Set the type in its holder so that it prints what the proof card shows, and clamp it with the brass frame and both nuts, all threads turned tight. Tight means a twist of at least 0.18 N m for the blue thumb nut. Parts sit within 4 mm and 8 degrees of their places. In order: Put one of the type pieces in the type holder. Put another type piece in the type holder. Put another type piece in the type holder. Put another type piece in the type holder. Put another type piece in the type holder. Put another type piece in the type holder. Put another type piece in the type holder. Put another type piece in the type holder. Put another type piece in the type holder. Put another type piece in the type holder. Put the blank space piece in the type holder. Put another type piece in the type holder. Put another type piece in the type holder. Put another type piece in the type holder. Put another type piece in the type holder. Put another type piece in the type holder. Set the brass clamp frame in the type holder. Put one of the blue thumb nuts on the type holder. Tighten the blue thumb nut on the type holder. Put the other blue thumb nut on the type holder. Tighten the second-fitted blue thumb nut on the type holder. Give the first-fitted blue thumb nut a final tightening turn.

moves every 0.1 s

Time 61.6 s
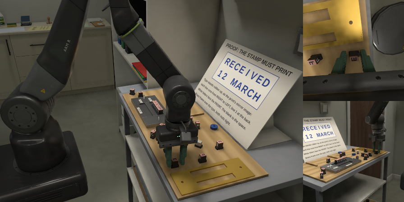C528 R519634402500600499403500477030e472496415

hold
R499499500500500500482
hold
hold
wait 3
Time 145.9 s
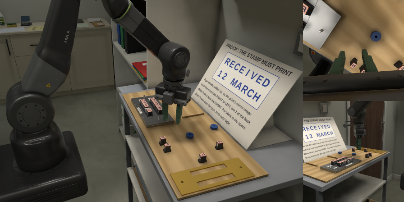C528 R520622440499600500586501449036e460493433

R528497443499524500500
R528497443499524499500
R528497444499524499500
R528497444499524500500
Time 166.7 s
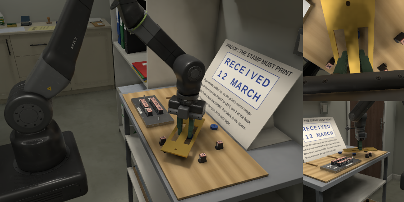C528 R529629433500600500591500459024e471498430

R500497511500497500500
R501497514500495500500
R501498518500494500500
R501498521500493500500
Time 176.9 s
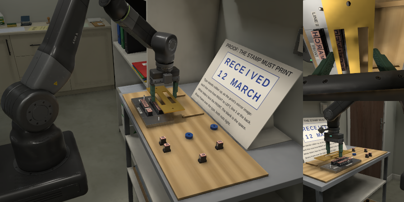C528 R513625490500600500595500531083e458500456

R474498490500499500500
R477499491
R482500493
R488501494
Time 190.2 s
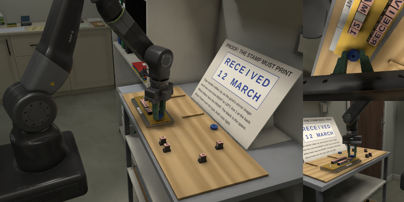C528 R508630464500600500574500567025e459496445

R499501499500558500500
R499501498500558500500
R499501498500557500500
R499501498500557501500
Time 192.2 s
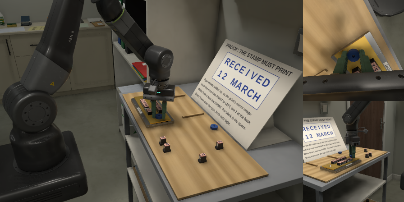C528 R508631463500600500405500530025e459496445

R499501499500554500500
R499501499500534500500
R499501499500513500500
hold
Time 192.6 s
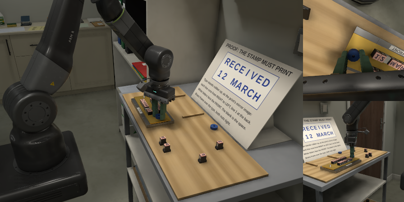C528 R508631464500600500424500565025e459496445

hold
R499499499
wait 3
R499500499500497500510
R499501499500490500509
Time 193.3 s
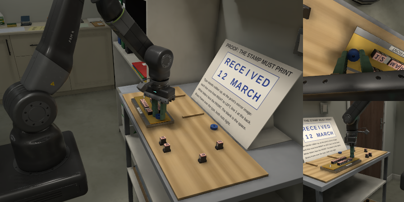C528 R508631464500600500422500563025e459496445

R499501499500472500500
R499501499500454500500
R499501499500445500500
R500500500500443500500
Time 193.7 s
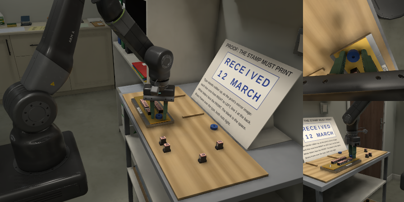C528 R508631463500600500400500502034e459496445

R500499500500443500500
R499499499500443500500
R499499499500443500500
R499499499500443500500
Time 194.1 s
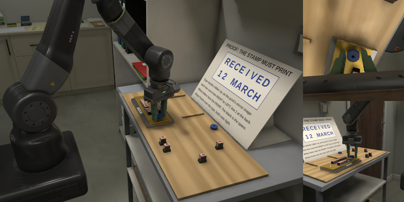C528 R508631463500600500432500427034e459496445

R500499500500443500500
R499499499500443500500
R499500499500443500500
R499500499501444500500
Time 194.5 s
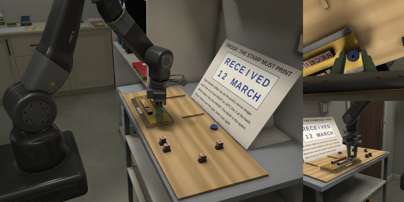C528 R508631463500600500509500400034e459496445

R500499500500444500500
R500499500500443500500
R499499500500443500500
R499499499500443500500
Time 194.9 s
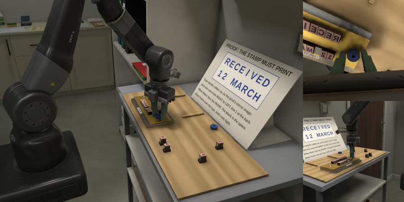C528 R508631464500600500580500440034e459496445

R499499499500443500500
R499500499500443500500
R499500499500443500500
R499499499501443500500
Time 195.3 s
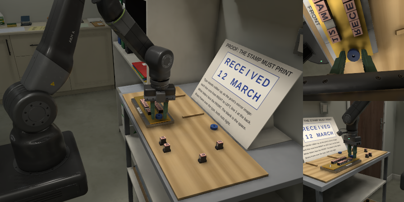C528 R508631463500600500598501519034e459496445

R499499499501443500500
R500499499500444499500
R500499500500444499500
R499499500500443500500
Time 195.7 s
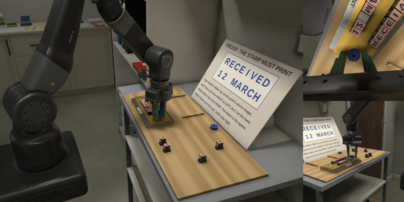C528 R508631463500600500552500585034e459496445

R499499499500443500500
R499500499500443500500
R499499500501443500500
R499499500501447500500
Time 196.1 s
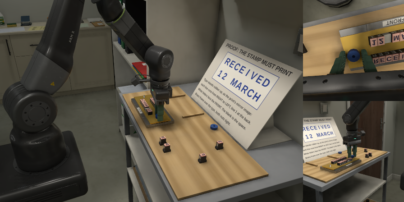C528 R508631464500600500472499596034e459496445

R500499499500467499500
R500500499500487500500
R499500499500498500500
hold
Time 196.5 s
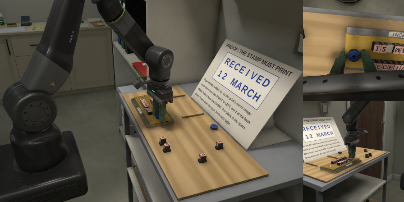C528 R508631463500600500453500588034e459496445

R499499500
R499499500500501500482
R499499499500503500500
R499499499500510500500
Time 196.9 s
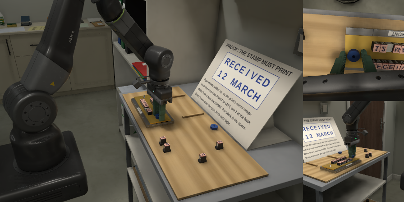C528 R508631463500600500456500590027e459496445

R500499499500528500500
R500499499500546500500
R500499499500555500500
R500499499500557500500
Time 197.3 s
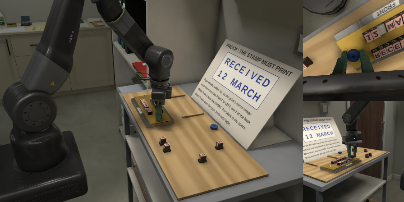C528 R508631464500600500521500598026e459496445

R500499499500558500500
R500499499500558500500
R500499498500557500500
R500499498500557500500
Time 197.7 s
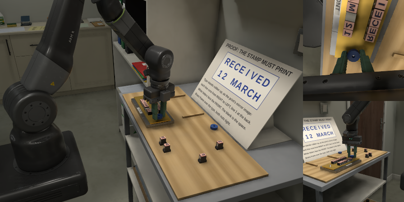C528 R508631464500600501587500550026e459496445

R500499498499557500500
R499499498499557500500
R499499499500557500500
R499499499500557500500
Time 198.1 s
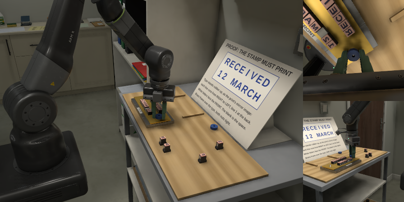C528 R508631463500600500595500469025e459496445

R499499499500557500500
R500499499500557500500
R500499499500557500500
R500499499500557500500
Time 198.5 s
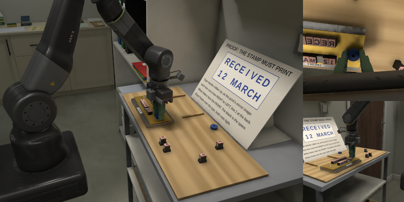C528 R508631463500600500541500409025e459496445

R500499499500557500500
R500499499500557500500
R500499499500557500500
R500499499500557500500
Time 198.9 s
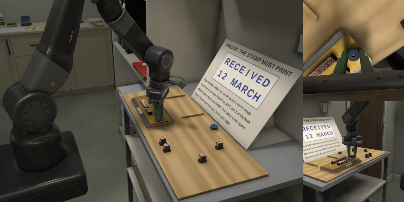C528 R508631464500600500459500409025e459496445

R500499499500557500500
R500499498500557500500
R500499498500557500500
R500499498500557500500
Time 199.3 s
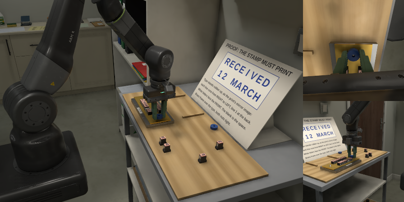C528 R508631464500600500405500469025e459496445

R499499498500557500500
R499499498500557500500
R499499498500557500500
R499499498500553500500
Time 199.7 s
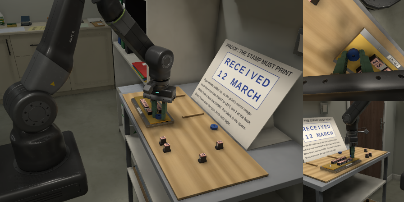C528 R508631464500600501413499550025e459496445

R499499498499534500500
hold
hold
R499499498500500500500
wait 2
R499499499500500500500
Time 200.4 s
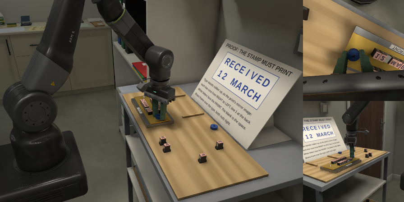C528 R508631464500600501426499567025e459496445

hold
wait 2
R499499499500496500510
R499499498500489500509
R499499498500471500500
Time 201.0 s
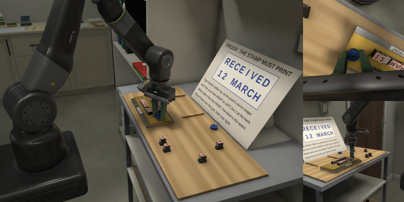C528 R508631464500600501421499561025e459496445

R499499498500453500500
R499499499500444499500
R499499500500443499500
R499499500500443500500
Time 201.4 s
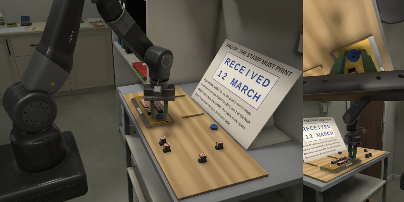C528 R508631463500600500400500491034e459496445

R500499500500443500500
R500500499500443500500
R499499499500443500500
R499499499500444500500
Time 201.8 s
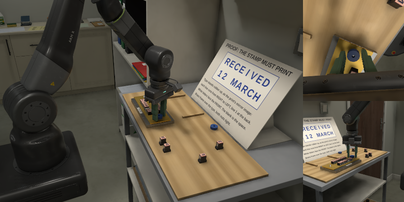C528 R508631463500600500440500420034e459496445

R499499500500444500500
R499500499500443500500
R499500499500443500500
R499499499500443500500
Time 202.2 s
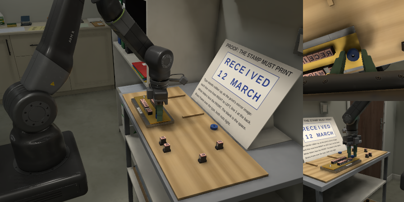C528 R508631463500600500519500402034e459496445

R499499500500443500500
R500499500500443500500
R500500499500443500500
R499500499500443500500
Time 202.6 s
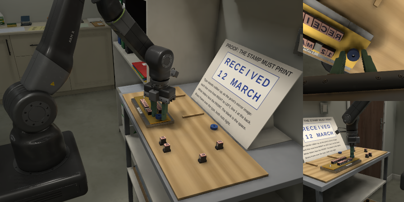C528 R508631463500600500586500448034e459496445

R499499499500443500500
R499499500500443500500
R499499500501443499500
R499500499501443500500
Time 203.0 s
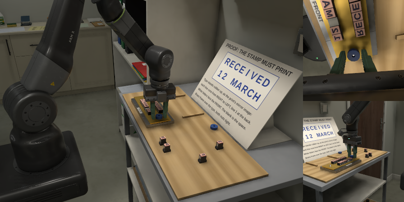C528 R508631464500600500596500529034e459496445

R499499499500443500500
R500499499500443499500
R499499499500443499500
R499500499500444500500
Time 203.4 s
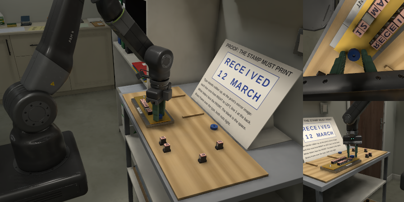C528 R508631463500600500542500591034e459496445

R500500500500443500500
R500499500500443500500
R499499499500447500500
R499499499500466500500
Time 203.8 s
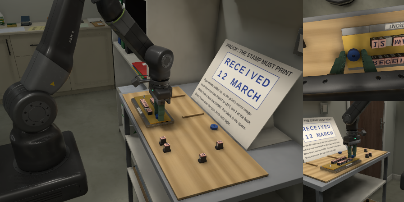C528 R508631463500600500463500593034e459496445

hold
hold
hold
R499499500501504500482
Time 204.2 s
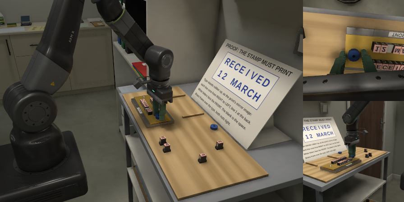C528 R508631463500600500453500588034e459496445

R499499500501510500500
R499500499500528500500
R499500499500546500500
R500500499500555500500
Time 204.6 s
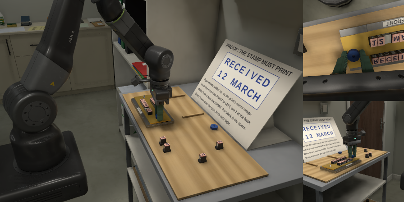C528 R508631464500600501490499599026e459496445

R500499499499557500500
R500499499499557500500
R500499499500557500500
R500500499500557500500
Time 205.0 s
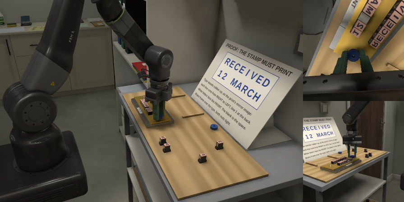C528 R508631464500600500567500574025e459496445

R500500499500557500500
R499500498500557500500
R499500498500557500500
R499500498500557500500
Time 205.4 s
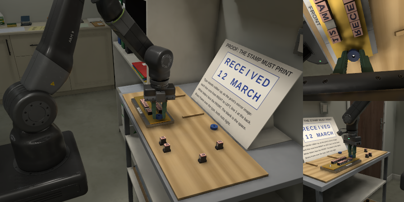C528 R508631464500600500600500500025e459496445

R499500498500557500500
R499500498500557501500
R499500498500557501500
R499500498500557501500
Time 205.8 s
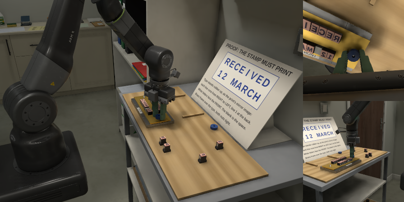C528 R508631464500600500567500426025e459496445

R499500498500557500500
R499500499500557500500
R498500499500557500500
R498500499500557500500
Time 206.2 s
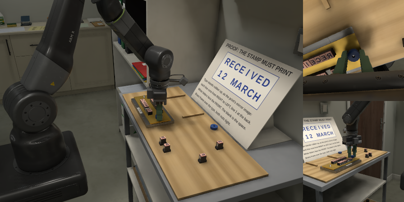C528 R508631464500600500490500401025e459496445

R498500499500557500500
R499500499501557500500
R499500499501557500500
R499500499501557500500
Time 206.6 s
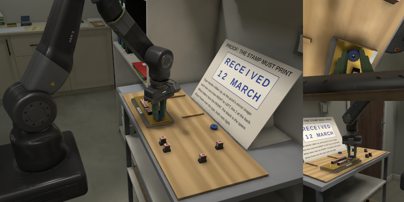C528 R508631463500600500419500441025e459496445

R499500499500557500500
R499500499500557500500
R499500500500557500500
R499500500500557500500
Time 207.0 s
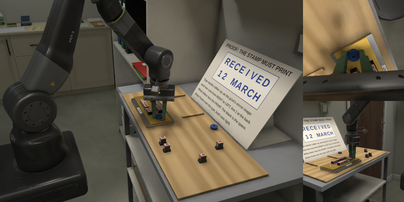C528 R508631463500600500402500521025e459496445

R499500500500553500500
R499500500501534500500
hold
R500500499500502500500
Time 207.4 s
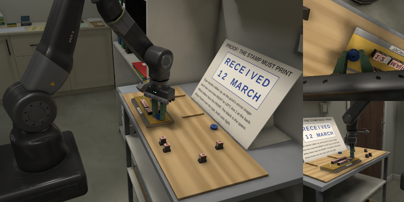C528 R508631463500600500425500566025e459496445

hold
hold
R499500499500496500510
R499500499500490500509
R499500500500472500500
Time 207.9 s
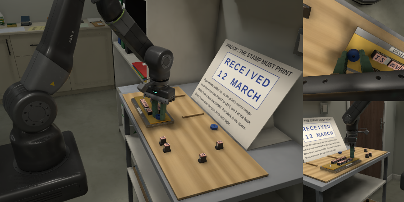C528 R508631463500600500421500561025e459496445

R499500500500454500500
R499500499500445500500
R500499499500443500500
R500499499500443500500
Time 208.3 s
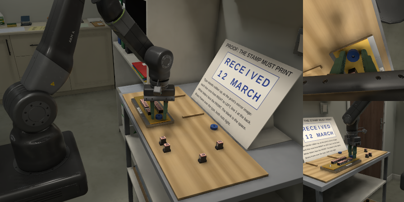C528 R508631463500600500400500491034e459496445

R500499500500443500500
R499499500500443500500
R499499499500443500500
R499500499500443500500
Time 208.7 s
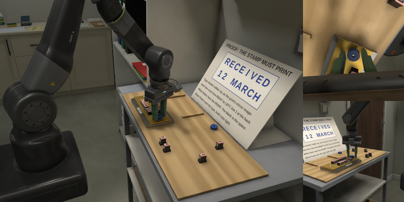C528 R508631463500600500440500420034e459496445

R499500499500443500500
R499500500500443500500
R499499500500443500500
R500499499500443500500
